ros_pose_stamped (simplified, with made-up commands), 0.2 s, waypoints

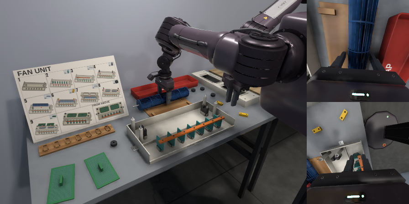R 328 27 131, 0 0 -100, -100 0 0, 24. L 621 209 23, 0 0 -100, 99 17 0, 75. Base. Camera -264 601 569, 81 -30 -51, -35 -94 1
right_pose: {position: {x: 0.3279, y: 0.0274, z: 0.1307}, orientation: {x: 0.707, y: -0.707, z: 0.000, w: 0.001}}
right_gripper: {position: 0.0242}
left_pose: {position: {x: 0.6209, y: 0.2089, z: 0.0235}, orientation: {x: -0.645, y: -0.764, z: 0.002, w: 0.001}}
left_gripper: {position: 0.0745}
base: {forward: 0.0000, left: 0.0000, turn_left: 0.000}

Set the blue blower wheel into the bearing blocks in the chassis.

right_pose: {position: {x: 0.3283, y: 0.0280, z: 0.1303}, orientation: {x: 0.705, y: -0.709, z: 0.001, w: 0.001}}
left_pose: {position: {x: 0.6213, y: 0.2092, z: 0.0239}, orientation: {x: -0.644, y: -0.765, z: 0.000, w: -0.002}}
left_gripper: {position: 0.0665}
base: {forward: 0.0004, left: -0.0002, turn_left: -0.001}
